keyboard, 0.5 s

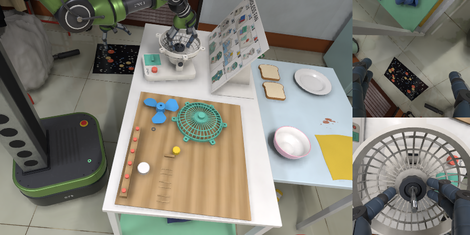R 92 645 891, -2 100 -1, -95 -2 -30, 52, tips 0 -35 146, 12 34 147, -12 35 147. L -227 858 1182, 32 92 22, -76 39 -52, 126, tips 0 75 145, 12 -74 147, -12 -74 147. Base. Camera 1578, 9 79 61, 99 -11 0

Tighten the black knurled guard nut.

R> a1 f1 s1 e21 x26 thumb 0 11 -2 index 0 -11 -1 middle 0 -11 -1
